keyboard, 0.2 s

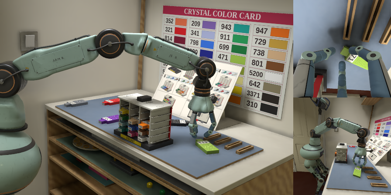R 222 479 1296, 1 100 0, 32 -1 -95, 36, tips 0 -26 147, 23 13 147, -23 13 146. Base. Camera 527, 1 26 97, 100 -5 0

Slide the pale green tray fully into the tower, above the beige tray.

> d1 f10 w2 q1
